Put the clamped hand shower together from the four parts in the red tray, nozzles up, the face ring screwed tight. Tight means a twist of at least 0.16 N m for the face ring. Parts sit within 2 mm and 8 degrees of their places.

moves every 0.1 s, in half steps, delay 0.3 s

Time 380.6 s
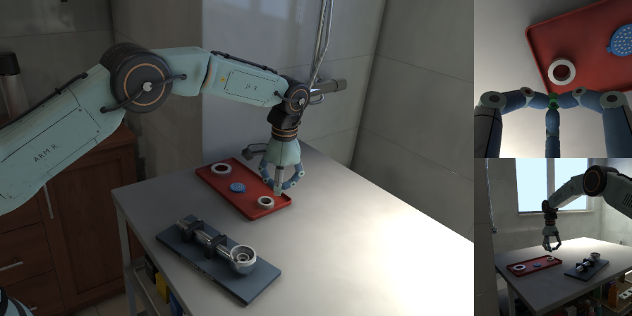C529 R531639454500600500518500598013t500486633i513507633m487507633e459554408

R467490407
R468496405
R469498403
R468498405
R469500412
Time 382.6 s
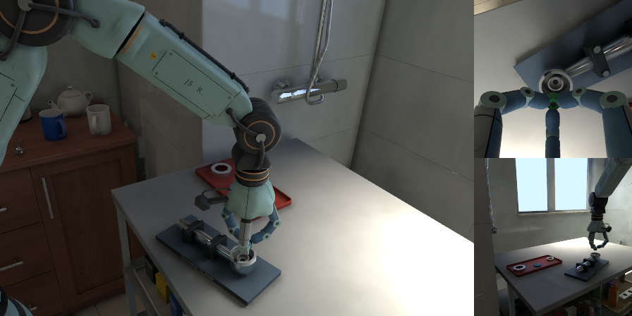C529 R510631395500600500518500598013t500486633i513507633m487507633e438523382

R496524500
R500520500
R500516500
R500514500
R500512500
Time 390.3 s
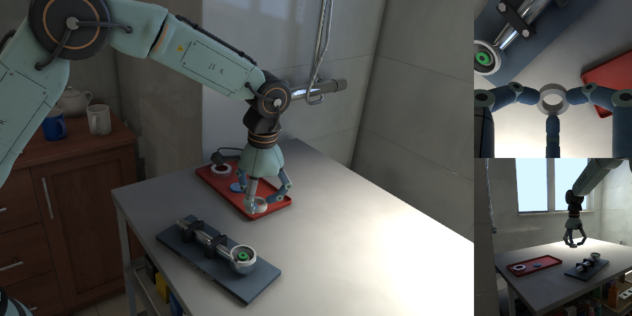C529 R516628421500600501537499593036t500474632i523513633m478513633e443529391

R485504439
R488504455
R492502470
R495504482
R497506492
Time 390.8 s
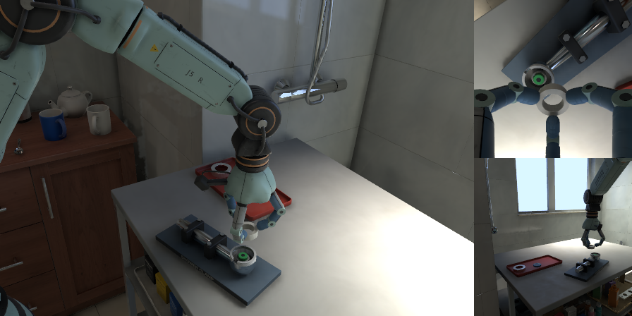C529 R510628400500600501537499593036t500474632i523513633m478513633e437523383

R501506498
hold
R500502500
hold
hold
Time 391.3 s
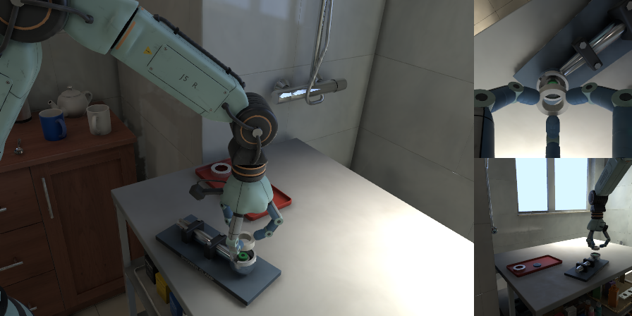C529 R509630395500600500537500593036t500474632i523513633m478513633e436522382

hold
R500512500
R500526500
R500528500
R500522500
R498518499t500502500i494499497m505497497
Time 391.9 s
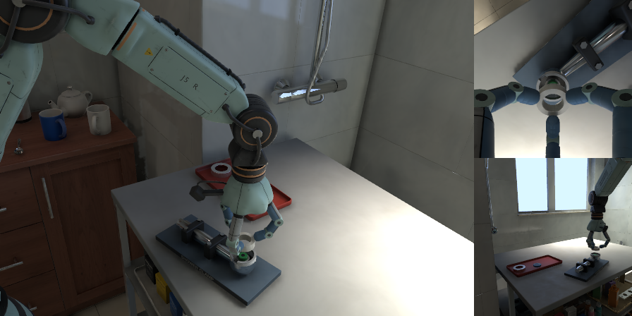C529 R509631395500600500537500593036t500474632i523513633m478513633e437522382

R500518500
R500516500
R500512500
R500506500
Rt500503498i496497498
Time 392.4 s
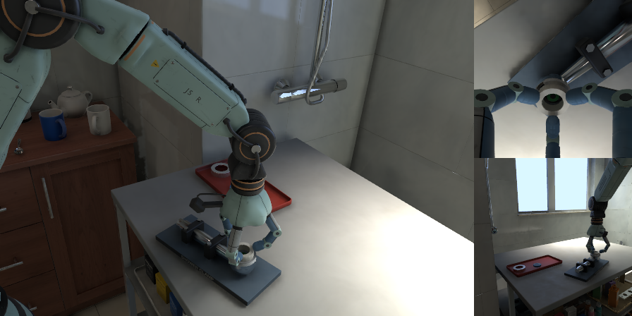C529 R509637395500600500537500593036t500473633i522513632m478512632e440524383

hold
hold
Rt500502499i498499499m502498499
Rt500500501i499500500m499500500
Rt500498500i502501500m498501500
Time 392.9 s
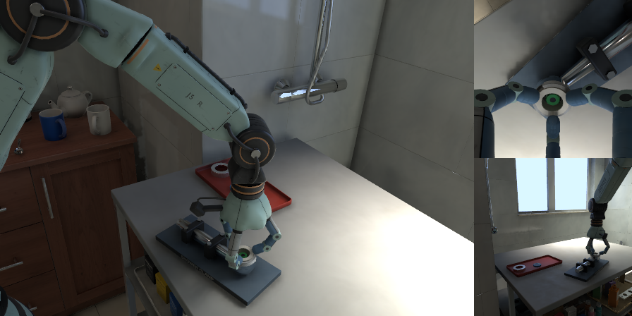C529 R509639395500600500537500593036t500473633i521513632m479513632e440525383

Rt500495500i504503500m496502500
Rt500495500m496502500
Ri503502500m497502500
Rt500499500m498501500
Ri501500500
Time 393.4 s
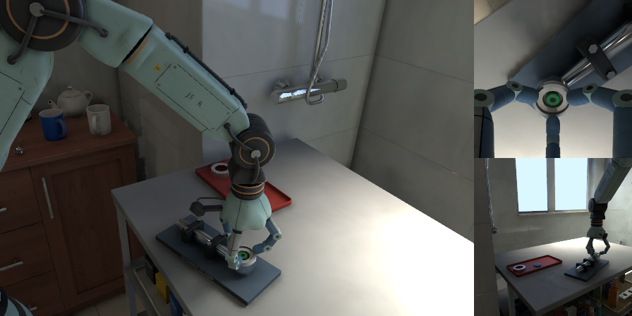C529 R509639395500600500537500593039t500471633i523514632m477513632e440525383

Rt500501499
Ri501500500
Ri501500500
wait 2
R500492500i501500500m499501500
R500484504
R499476517500498500500
R498474537500496500500
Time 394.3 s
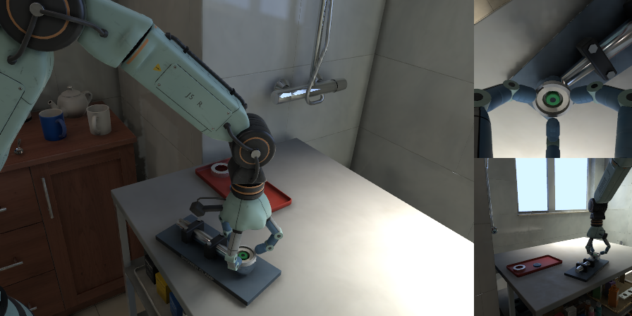C529 R509639395500600500537500593046t500469633i527516632m474515632e440525383

R498482565500494500500
R497494585500494500500
R497500598500494500500
R496500605
R496502607502496501500
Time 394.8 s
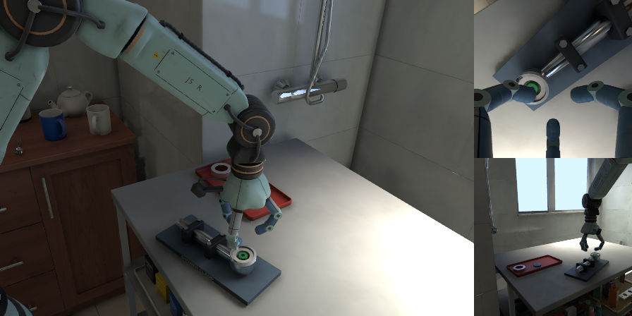C529 R509633406500600500534500594047t500469633i527516632m473516632e438524385

R495502604502494501500
R495502604502494501500
R496502607501494498500
R496506605501494498500
R496512602502494501500
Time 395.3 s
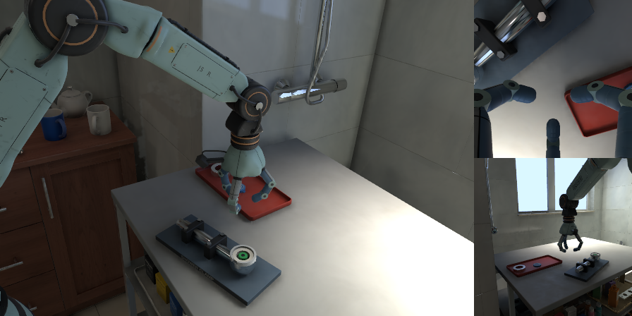C529 R508633431499600499531501595047t500469633i527516632m473516632e441529395

R496524596502494501500
R497534585
R499538568503496499500
R497536552
R499528535
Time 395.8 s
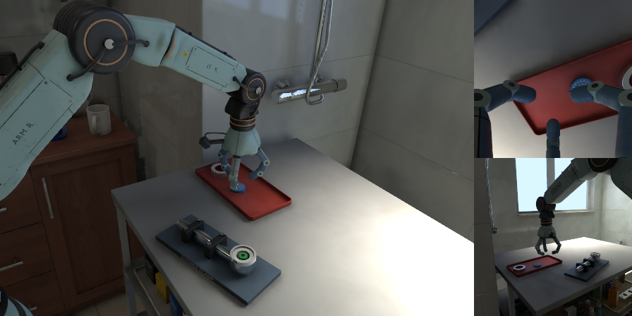C529 R507637460500600499525501597047t500469633i527516632m473516632e445539409

R499520521
R499510511500498500500
hold
hold
hold
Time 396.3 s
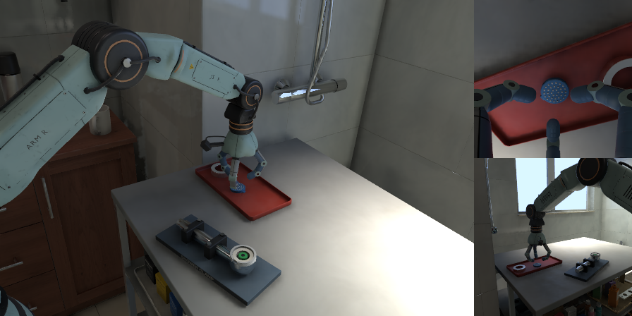C529 R506645472500600500523500597047t500469633i527516632m473516632e448549417

R499510502500494500500
R500522504500490500500
R501526503500492500500
R500524500
R500518500
R500512500
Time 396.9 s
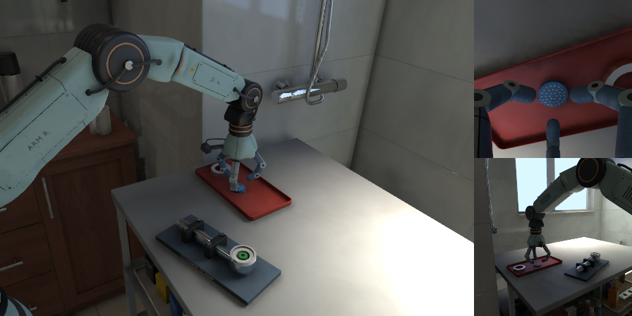C529 R506647472500600499519501598047t500469633i527516632m473516632e449550418

R500506500
hold
hold
Rt500504500i496498500m504497500
hold
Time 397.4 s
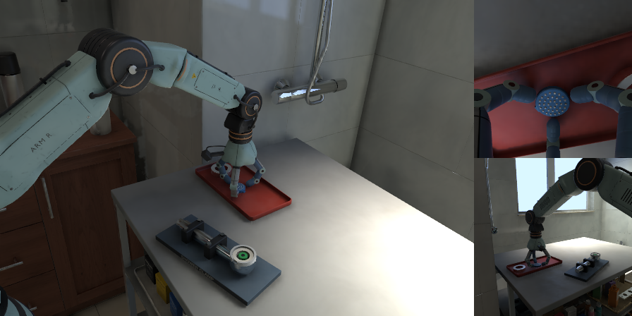C529 R506651472500600500518501598047t500469633i527516632m473516632e449552418

Rt500503500i496498500
Rt500505500i496498500m504498500
Rt500505500i496497500m504498500
Rt500499500i501500500m504498500
Rt500500499i498498499m502499499
Rt500503498i495497497m504497497
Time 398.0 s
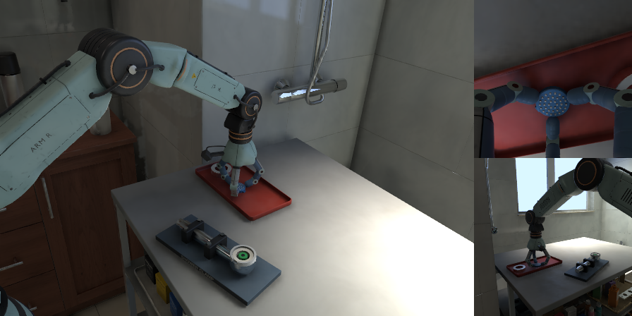C529 R506651472500600500518500598039t500473633i524514632m476513632e449552418

R500498500t500503499i496498498m503498498
R500492500
R501478498500508500500
R500462496500524500500t500503498
R501448485500538500500
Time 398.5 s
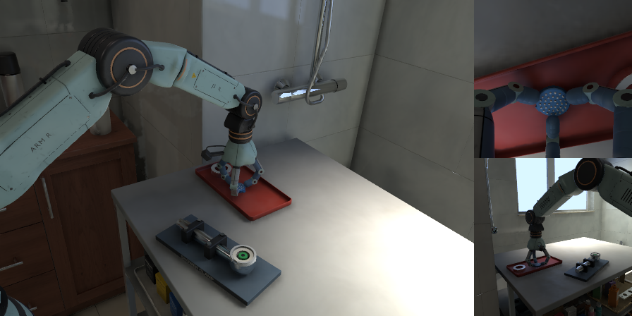C529 R506651472500600500518500598036t500474633i523513632m478512632e449552418

R500438467500546500500i495497498
R503436444500550500500m504498497
R504440427500550500500t500504498i494497497m505498497
R505452416500550500500
R505466407500548500500m505498498
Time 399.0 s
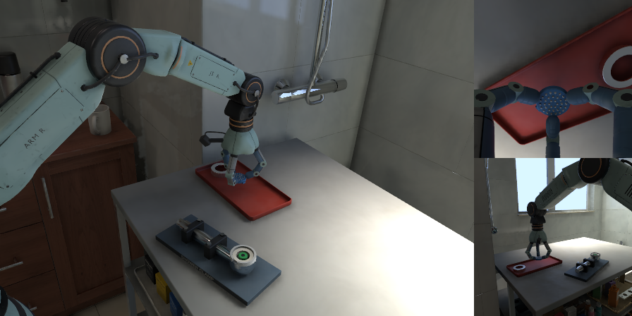C529 R506640468500600500542500591036t500474633i523513632m478512632e447545414

R505478401499550502500
R504490398499550502500
R504498400499550502500
R504500400499548502500
R506500399498548499500
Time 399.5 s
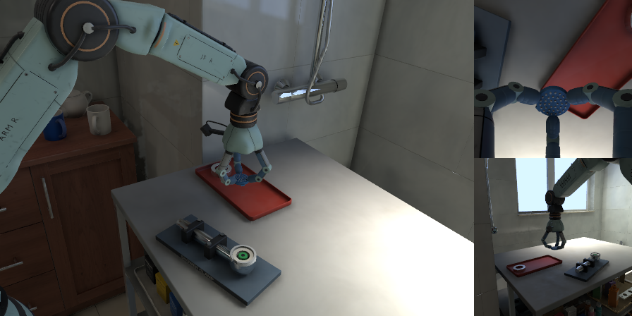C529 R507629448500600500575499566036t500474633i523513633m478512632e441532401

R504500398498550499500
R503500402500550500500
R505500407499548502500
R503502419497542501500
R502502435498534499500
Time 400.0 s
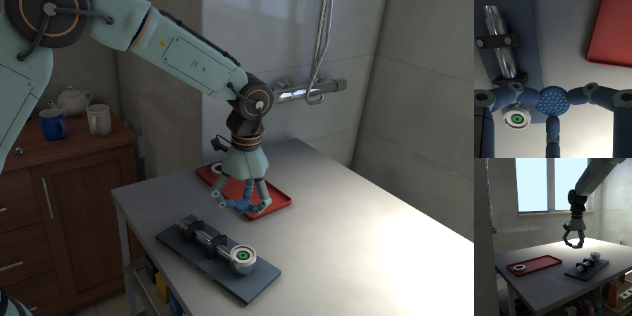C529 R508628421500600501597500525036t500474632i523514633m478512632e438525389

R502504450498526499500
R503504466498516499500
R502504481499508502500
R500506491
hold
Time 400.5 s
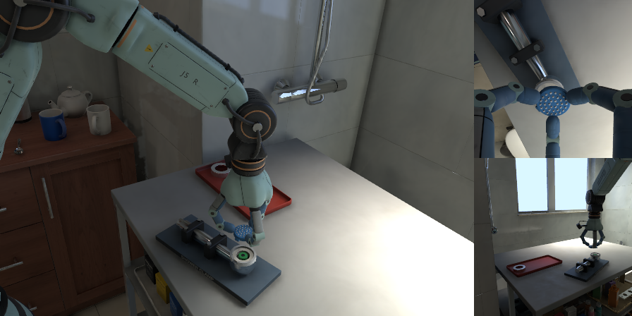C529 R509629398500600501599500484036t500474632i523514633m478512632e436522383

R499504502498500499500
hold
hold
hold
R499516497
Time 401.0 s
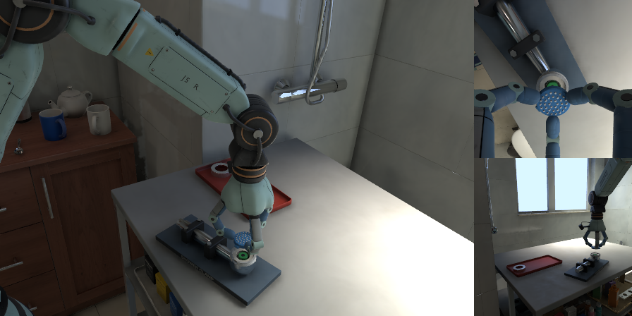C529 R509630395500600500598500480036t500474632i523514633m478512632e437522382

R499532497
R500532500i495496497
R500526500
R498520499
R498512499
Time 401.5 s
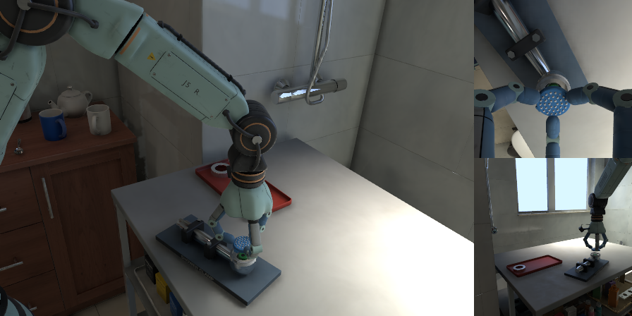C529 R509634395500600500598500480036t500474632i523514633m478512632e438523383

R500506500501502498500
R502506501
R500504500500500500500
hold
hold
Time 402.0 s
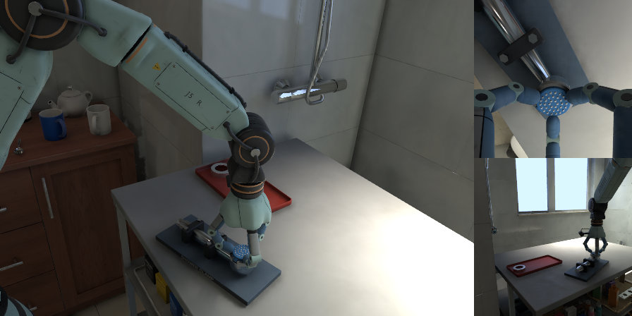C529 R509638395500600500598500480036t500474632i523513633m478513632e440524383

Rt500503499i496497498m503499499
Rt500501499i498499499m501500499
Rt500499500i501501500m499501500
Rt500496500i503502500m497502500
Rt500495500i504502500m496502500
hold
Rm497501500
hold
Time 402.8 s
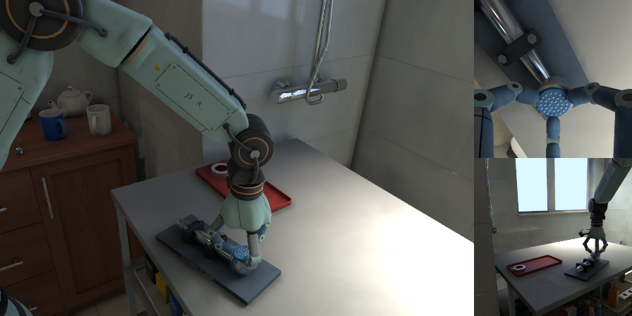C529 R509639395500600500598500479040t500471632i525515632m477514632e440525383

R500498500
R500492500
R502484501
R501470507
R498460514
R496462518
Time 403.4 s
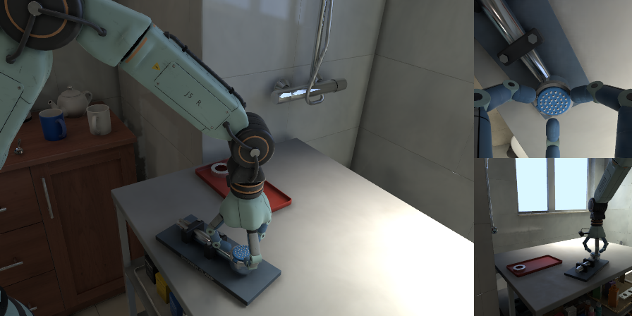C529 R509638395500600500598500479046t500469632i527516632m473515632e440524383

R496474518
hold
R500498504
hold
hold
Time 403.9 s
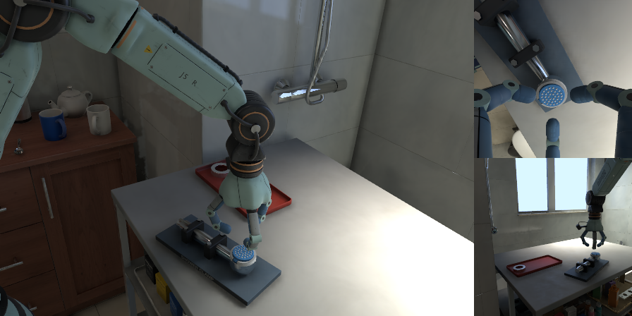C529 R508629399500600500598500479047t500469632i527516632m473515632e436522383

Rt500500501i500500501
Rt500495506i505503506m495503506
Rt500479514i519511514m481511514
Rt500466514i529517514m470517515
Rt500458507i533519508m466520508
Rt500472501
Rt500483498i516509498m484509498
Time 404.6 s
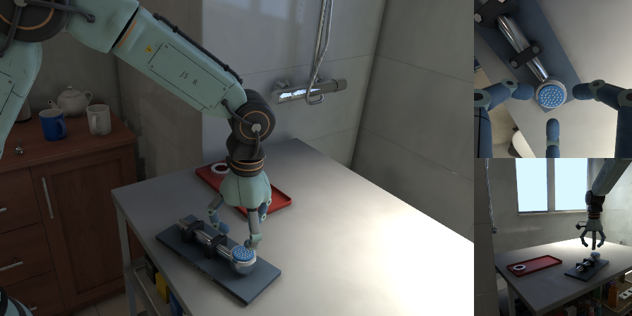C529 R508629399500600500598500479061t500461640i534519639m467519639e436522383

Rt500494499
hold
Rm499501500
R499500502500498500500t500506500i494497500m506497500
R498500513500490500500t500513500i489494500m511494500
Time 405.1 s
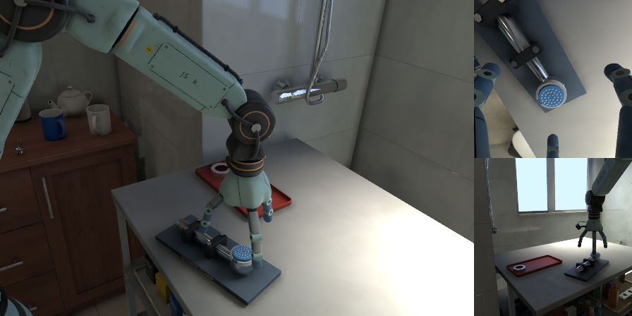C529 R508629399500600500598500479142t500419647i569540647m430540647e436522383

R496500527500478500500t500512500i490494500
R494500546500464500500t500509500i490494500m509495500
R490500562500450500500t500506500i490494500m510494500
R488502581500438500500t500505500i490494500m510494500
R487502596500434500500t500505500i490494500m510495500
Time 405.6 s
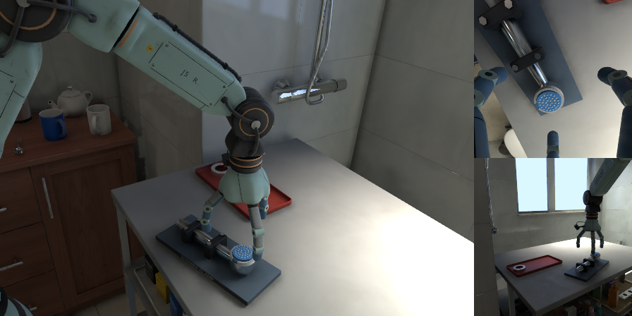C529 R508629403500600500600500491123t500431647i560535647m439535647e436522384

R486502604502430501500t500506500i490494500m510495500
R484502603502430501500t500507500i490494500m510494500
R485500601500430500500t500508500i491495500m510494500
R485502601500430500500t500509500i496498500m504497500
R486502604502430501500t500509500i496498500m504497500
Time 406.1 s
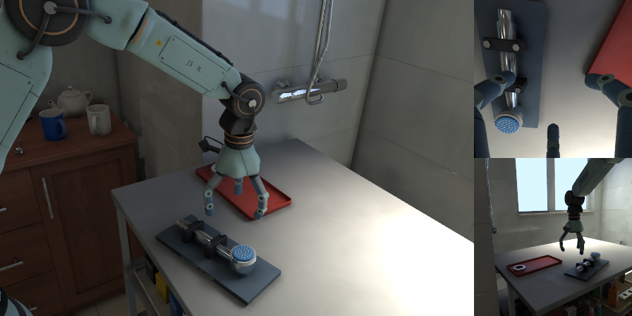C529 R504630427500600500587500549095t500440647i545526647m454527647e437525392

R484502603502430501500t500509500i498499500
R484502603502430501500t500499500i497498500m503498500
R484504603501430498500t500503499i493496499m508496499
R486506604501428498500i498499500m502499500
R486512600502430501500t500507499i495497499m505497499
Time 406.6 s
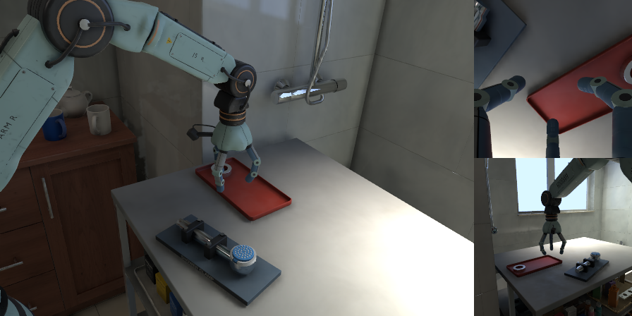C529 R500630455500600499539501592074t500453647i538522647m462522647e439532403

R485524591502434501500t500501500i502501500m498501500
R487534583503436499500t500502500i503502500m497502500
R490538566501444498500
R494536550500456500500
R494528535502472501500
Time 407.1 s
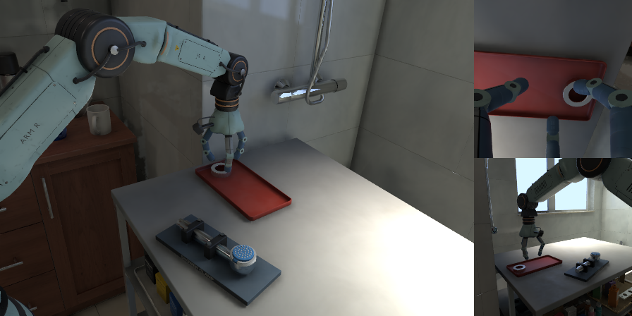C529 R497634481500600500474500597066t500456646i534519646m466519646e442544418

R496520522503482499500
R497510510501492498500
hold
hold
hold
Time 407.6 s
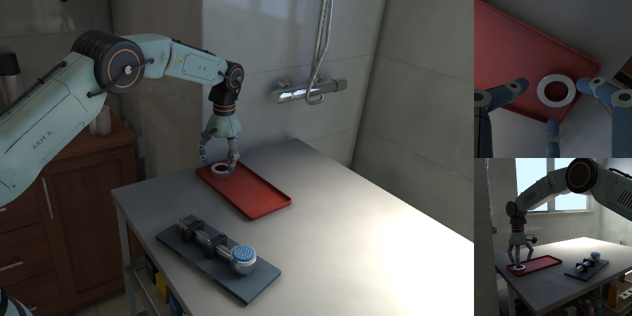C529 R495642492500600500446500584070t500457646i537521646m463521646e443555426

R498508504500494500500
R497518507500488500500
R497526505
R499526502
R498520499
R500514500
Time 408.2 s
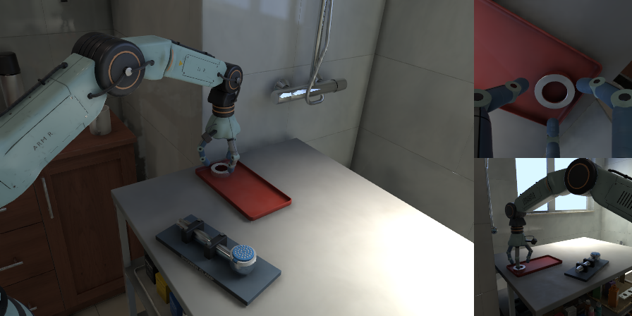C529 R495643493500600500442500582070t500457646i537521646m463521646e444556427

R500508500
hold
hold
hold
Rt500504500i496498500m504498500
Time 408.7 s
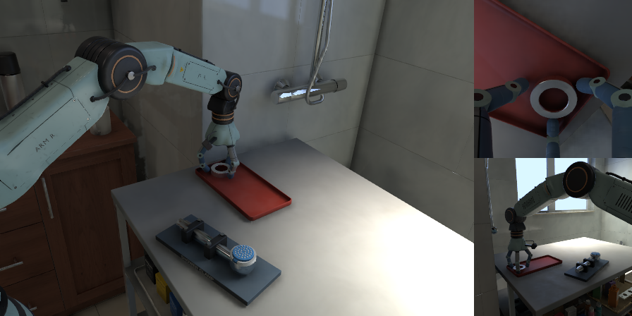C529 R495648493500600500441500581070t500457646i537521646m463521646e444558428

hold
Rt500504500i496498500m504498500
Rt500504500i496497500m504498500
Rt500504500i496497500m504497500
Rt500504500i496497500m504497500
Rt500500501i499500500m501499500
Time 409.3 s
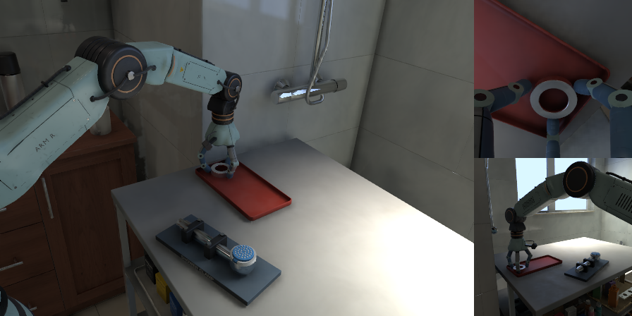C529 R495648493500600500441500581062t500461646i533519646m467519647e444558428

Rt500506499i492495498m508495498
Rt500513496i484491494m516491494
Rt500517494i479488491m521488491
R500496500i480488492
R500490500m520488492
R500478500500496500500
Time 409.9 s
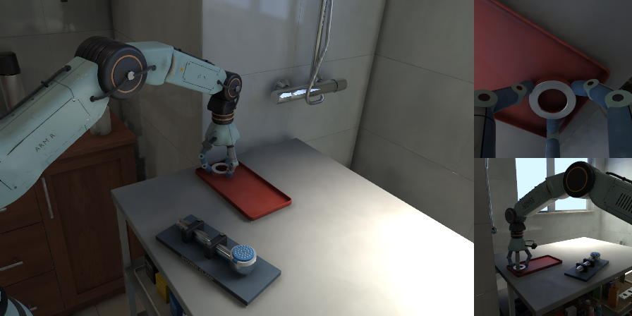C529 R495648493500600500441500581054t500464646i530517646m470517646e444558428

R501464498500488500500
R502448486500482500500
R507440463500480500500
R511438441500478500500
R512444424500476500500
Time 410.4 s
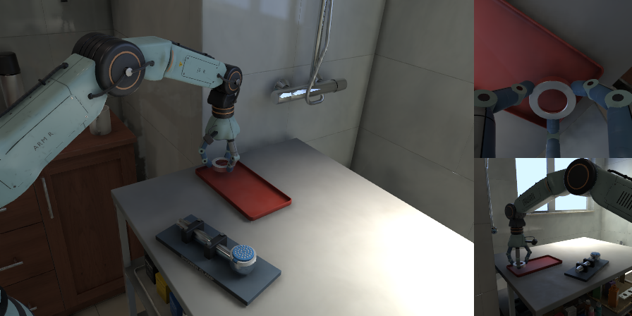C529 R495642492500600500437500577054t500465646i530517646m470517646e443556427

R513456413499478502500
R514470407497478501500
R515482403498478499500
R515492403500478500500
R516496401499478502500
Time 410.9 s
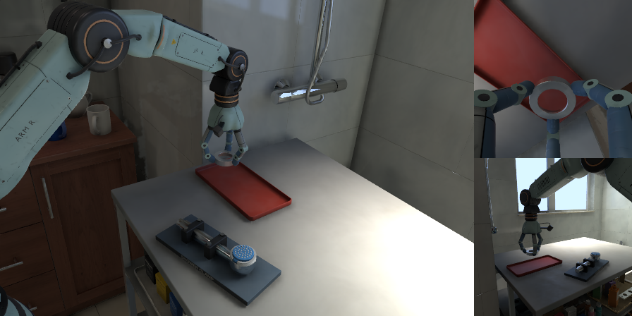C529 R497628474500600500422500563054t500465646i530517646m470517646e441541415

R518498402497478501500
R516500401498478499500
R514500400498478499500
R514500400498478499500
R517500400498478499500
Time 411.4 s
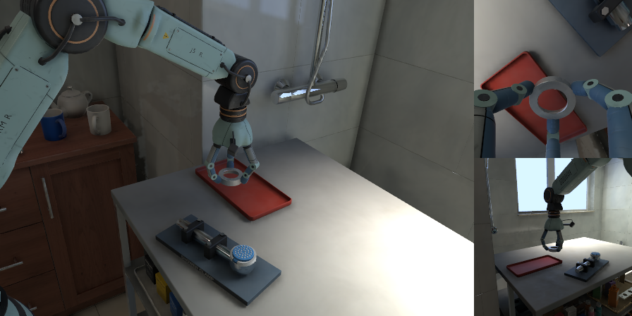C529 R502627447500600501411499545054t500465646i530517646m470517646e438530401

R516500401497478501500
R517500400497478501500
R514502405498478499500
R515504409498478499500
R512508424498482499500
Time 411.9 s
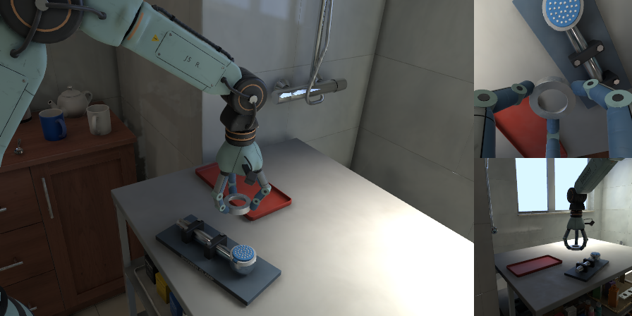C529 R505627420500600501403499525054t500465646i530517646m470517646e435524390

R511512436498484499500
R507514452498488499500
R504512469498492499500i480490492
R502510481
R501508494
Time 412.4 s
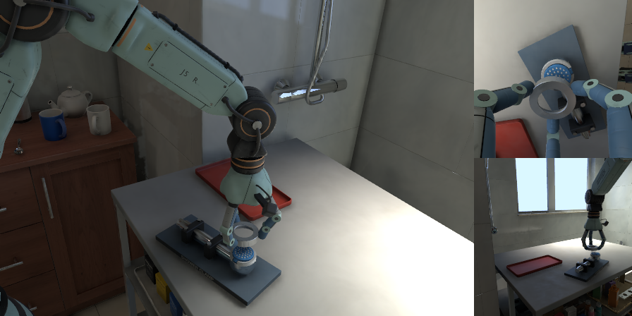C529 R509629399500600501400500508054t500465646i530517646m470517646e436522383

hold
hold
hold
R501508498
R499516497
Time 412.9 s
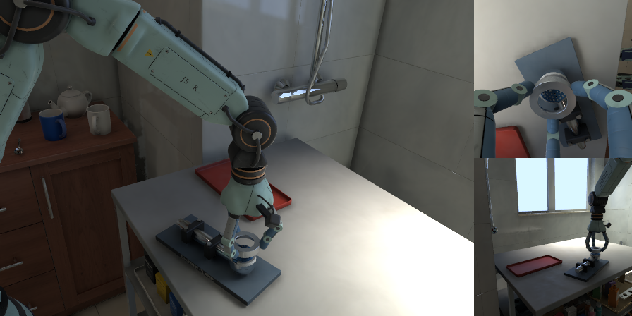C529 R509631395500600500400500505054t500465646i529517646m470517646e437522382

R498518499
R497514501
R500512500
R500510500
R500510500
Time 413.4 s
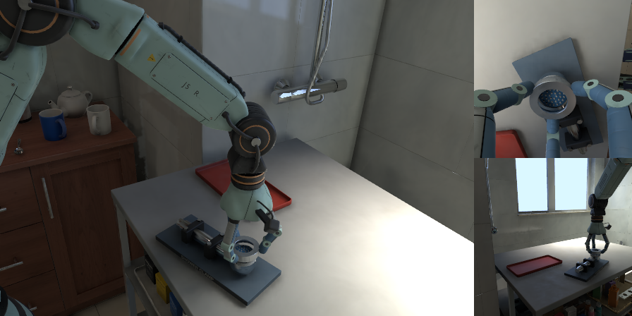C529 R509634395500600500400500505054t500465646i529517646m470517646e438523382

R500508500
Ri481488493m519487492
hold
hold
R500504500500522500500
R500504500500548500500
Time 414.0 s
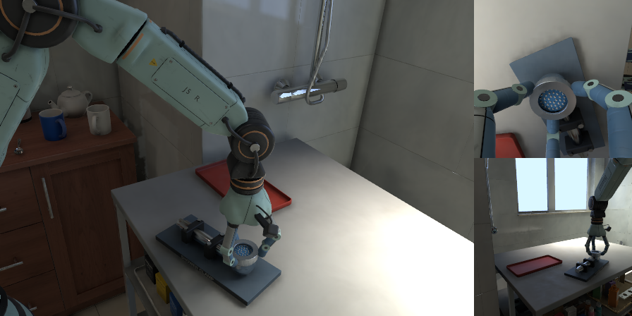C529 R509636395500600500400500505054t500465646i529517646m470517646e439524383

R501504498502578501500
R501504498502604501500
R500504500499614502500
R500502500499616502500
R501502498500616500500
